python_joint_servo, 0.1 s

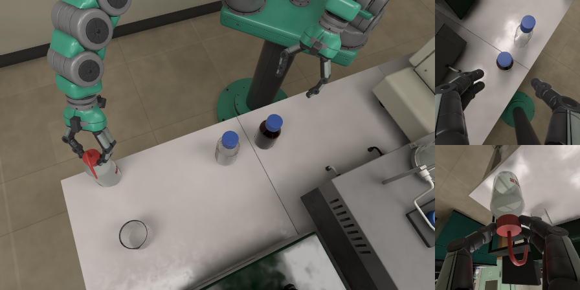R joints 18 19 -2 9 16 20 -119, 892 -367 168, 49 8 -87, -17 99 0, 33, tips 0 -24 144, 12 25 146, -12 26 146. L joints -18 0 -3 29 6 13 89, 529 56 253, 41 -11 -91, -26 -96 0, 79, tips 0 49 145, 12 -47 146, -12 -48 146. Camera 1020 -30 815, -39 -7 -92, -35 94 7
right.servo_j([0.310, 0.329, -0.035, 0.165, 0.281, 0.340, -2.076])
right.gripper.move(0.033)
right.move_thumb(0.000, -0.024, 0.144)
right.move_index(0.012, 0.025, 0.146)
right.move_middle(-0.012, 0.026, 0.146)
left.servo_j([-0.307, -0.004, -0.049, 0.512, 0.112, 0.224, 1.559])
left.gripper.move(0.079)
left.move_thumb(0.000, 0.049, 0.145)
left.move_index(0.012, -0.047, 0.146)
left.move_middle(-0.012, -0.048, 0.146)

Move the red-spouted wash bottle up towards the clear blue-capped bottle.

right.servo_j([0.312, 0.327, -0.035, 0.153, 0.275, 0.358, -2.061])
right.gripper.move(0.018)
right.move_thumb(0.000, 0.007, 0.129)
right.move_index(0.012, 0.000, 0.137)
right.move_middle(-0.012, -0.001, 0.136)
left.gripper.move(0.080)
